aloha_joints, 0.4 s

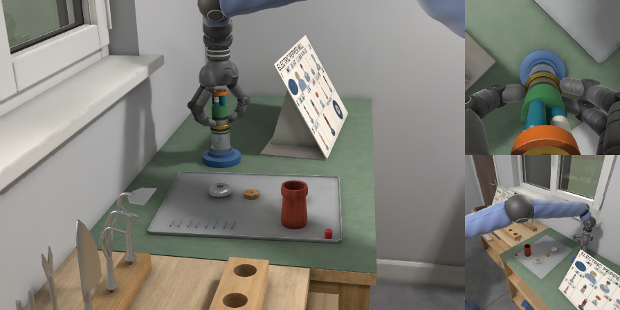R joints -2 116 -39 60 -65 43 62, 348 -1129 112, 1 1 -100, 100 -1 1, 45, tips 0 -35 159, 15 32 160, -15 33 161. Torso joints 504. Base. Camera 1051 274 647, -43 -82 -37, -88 48 -3
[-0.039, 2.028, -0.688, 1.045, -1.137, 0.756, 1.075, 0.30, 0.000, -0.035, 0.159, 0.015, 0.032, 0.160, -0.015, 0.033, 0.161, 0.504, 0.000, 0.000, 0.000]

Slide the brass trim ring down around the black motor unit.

[-0.036, 2.026, -0.688, 1.047, -1.135, 0.752, 1.076, 0.29, 0.000, -0.035, 0.160, 0.015, 0.034, 0.160, -0.015, 0.034, 0.161, 0.504, 0.000, 0.000, 0.000]
